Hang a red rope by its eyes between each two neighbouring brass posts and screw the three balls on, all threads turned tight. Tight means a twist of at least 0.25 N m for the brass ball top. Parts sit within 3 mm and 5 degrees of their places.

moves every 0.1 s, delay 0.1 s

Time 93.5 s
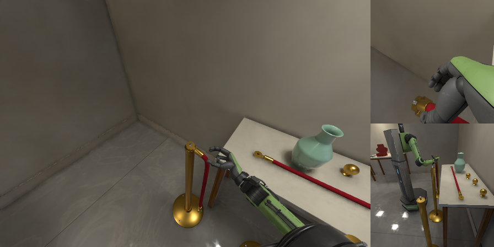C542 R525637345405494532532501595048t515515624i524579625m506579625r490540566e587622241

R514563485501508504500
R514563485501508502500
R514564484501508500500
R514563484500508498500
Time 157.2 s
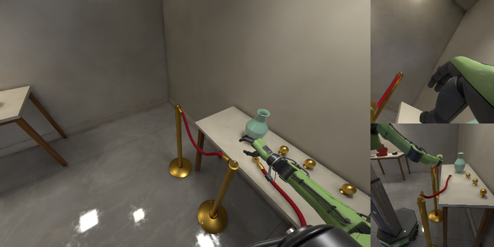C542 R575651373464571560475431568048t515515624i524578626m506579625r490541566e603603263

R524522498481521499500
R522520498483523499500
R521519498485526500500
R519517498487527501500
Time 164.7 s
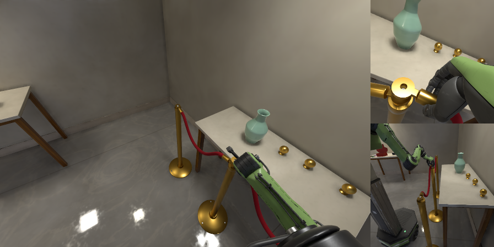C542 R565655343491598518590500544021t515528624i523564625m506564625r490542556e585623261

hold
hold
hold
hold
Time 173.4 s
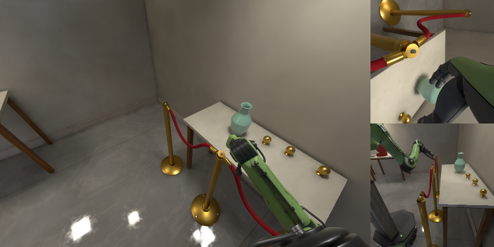C542 R563635359575557534443528577068t515505624i524588625m507588625r490540566e578624274

R500499498 B437504430
B433505424
B431505424
R500499499 B431505425
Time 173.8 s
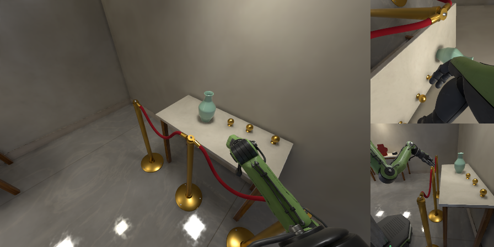C542 R563635359575557534443528577068t515505624i524588625m507588625r490540566e577624276

B434504428
B439504433
B445503439
B454503449
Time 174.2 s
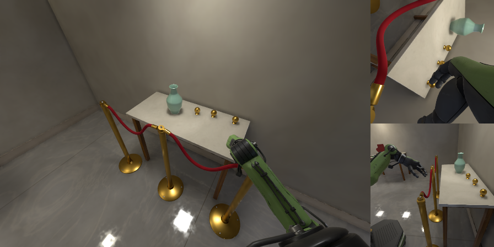C542 R563634359575557534443528577068t515505624i524588625m507588625r490540566e578624275

R499500501 B465502461
R498500502 B476501474
R497501504 B488501489
R497501504 B500501498
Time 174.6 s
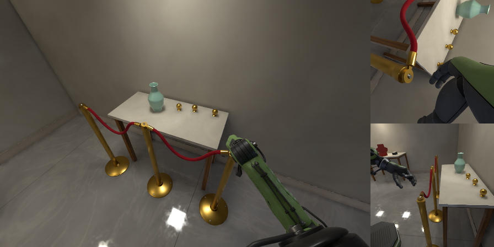C542 R563634360574557534443528577068t515505624i524588625m507588625r490540566e579624272

B511501502
B521501503
B531501504
B540501505
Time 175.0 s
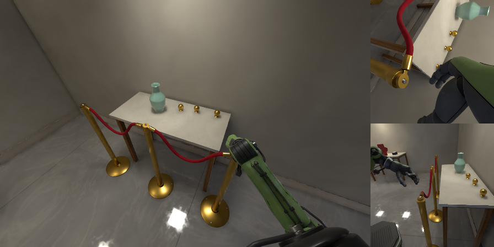C542 R563634360574557534443528577068t515505624i524588625m507588625r490540566e580624269

B547501507
B554501509
B560501511
B566501513
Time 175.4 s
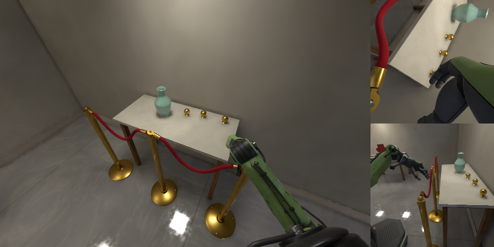C542 R563634360574557534443528577068t515505624i524588625m507588625r490540566e581624267

B570501515
B572501516
B572501516
B572501516
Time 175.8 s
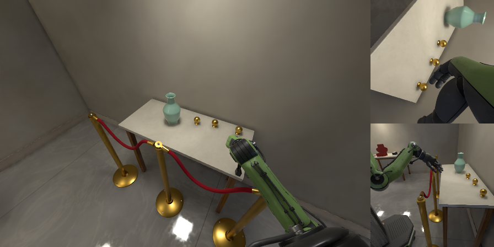C542 R563635359574557534443528577068t515505624i524588625m507588625r490540566e581624266

R500499499 B570501516
B567501515
B563501514
B557500512
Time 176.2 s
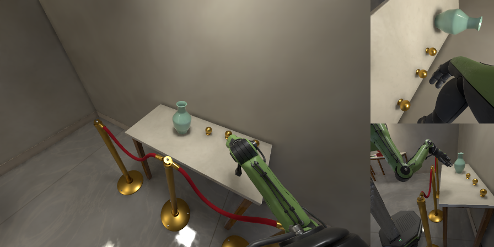C542 R563634359575557534443528577068t515505624i524588625m507588625r490540566e581624266

B549500511
B541500510
B532500509
B524500505
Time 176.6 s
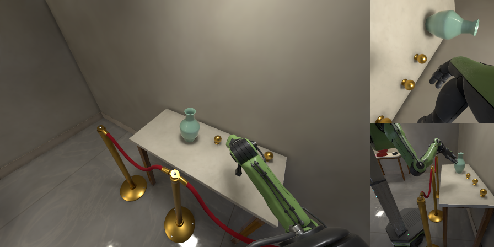C542 R563635359575557534443528577068t515505624i524588625m507588625r490540566e580624268

B514500503
hold
hold
hold
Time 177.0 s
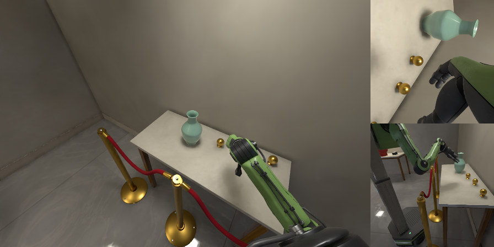C542 R563635359575557534443528577068t515505624i524588625m507588625r490540566e580624270

hold
hold
hold
hold
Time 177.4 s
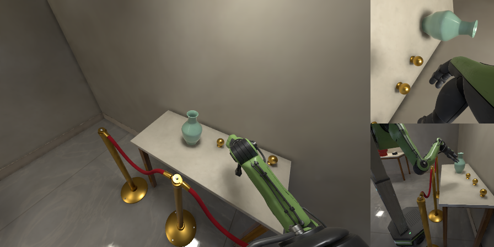C542 R563634359574557534443528577068t515505624i524588625m507588625r490540566e580624270

hold
R505510510499500499500
R510522522498500499500
R515532531498500499500
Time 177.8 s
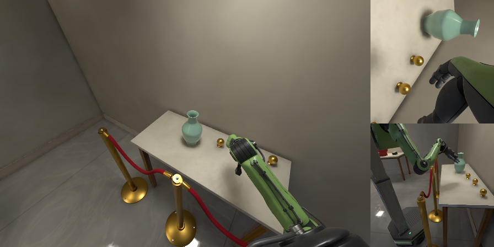C542 R565639364575557533443530577068t515505624i524588625m507588625r490540566e578625272

R517536535499499499500
R518539537
R519540538500499500500
R519540538
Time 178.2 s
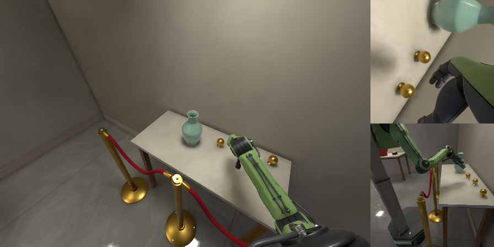C542 R571652376575557533443531576068t515505624i524588625m507588625r490540566e575625276

R518540537501498500500
R516536534502498501500
R513531529502499501500
R510523522502499501500
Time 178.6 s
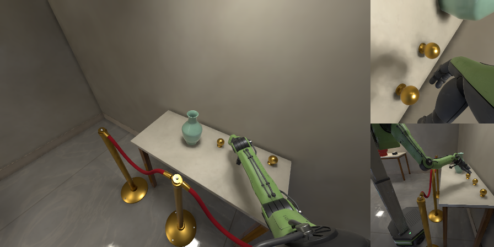C542 R579668391574557534442530576068t515505624i524588625m507588625r490540566e568625285

R507516516502499501500
R503509508
R501503503
hold
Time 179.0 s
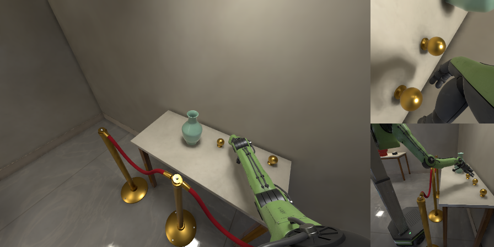C542 R582674397574557536441528576068t515505624i524588625m507588625r490540566e564623291

hold
R503507502
R507514504
R510518505500500500500
R510517505
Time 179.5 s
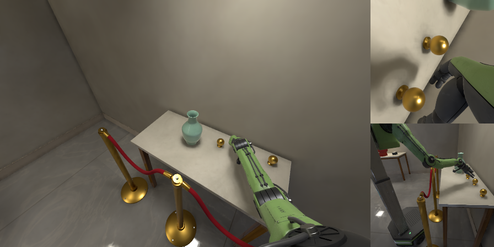C542 R583676398574557536441528576068t515505624i524588625m507588625r490540566e563622293

R509517504
R508515504
R506513504
R505510503
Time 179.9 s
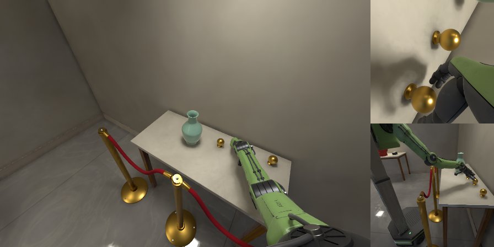C542 R587683400574557536441528576068t515505624i524588625m507588625r490540566e560619298

R502506501
hold
hold
hold
